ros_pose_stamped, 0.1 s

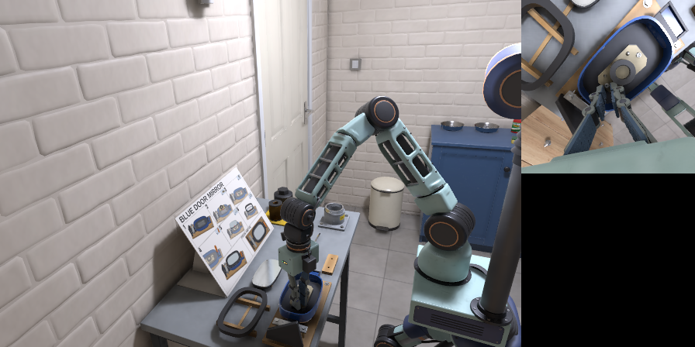R 382 236 871, 0 0 -100, -46 -89 0, 13. Base. Camera 107 967 1601, 42 -82 -40, -90 -43 -6
pose: {position: {x: 0.3821, y: 0.2363, z: 0.8708}, orientation: {x: -0.971, y: 0.238, z: 0.000, w: 0.000}}
gripper: {position: 0.0126}
base: {forward: 0.0000, left: 0.0000, turn_left: 0.000}

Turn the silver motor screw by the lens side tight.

pose: {position: {x: 0.3832, y: 0.2375, z: 0.8699}, orientation: {x: -0.947, y: 0.322, z: 0.000, w: 0.000}}
gripper: {position: 0.0067}
